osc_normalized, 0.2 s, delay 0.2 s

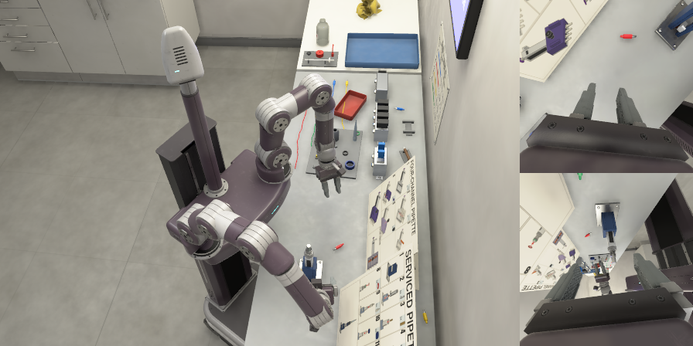R 417 -55 252, -48 58 -66, -77 -64 -1, 94. L 205 348 144, 29 -18 -94, -50 -86 1, 39. Base. Camera 866 -647 1707, -47 44 -76, 76 64 -10

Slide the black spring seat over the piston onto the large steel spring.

[0.000, 0.000, 0.000, 0.000, 0.000, 0.000, -1.00, -0.079, 0.201, -0.056, 0.001, 0.002, 0.226, 0.17, 0.000, 0.000, 0.000]
